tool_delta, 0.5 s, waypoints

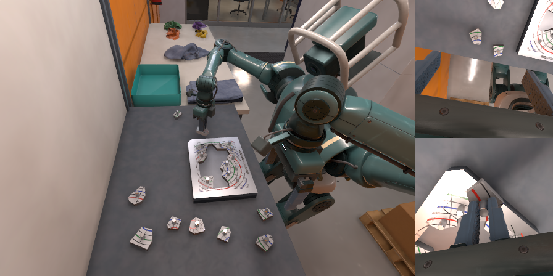R 15 584 709, -1 100 -1, 46 1 89, 13. L 183 369 274, 0 100 0, -13 0 99, 110. Base. Camera 693, 4 68 74, 100 -6 0

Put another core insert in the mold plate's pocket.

R384474507500499500487 L500500500
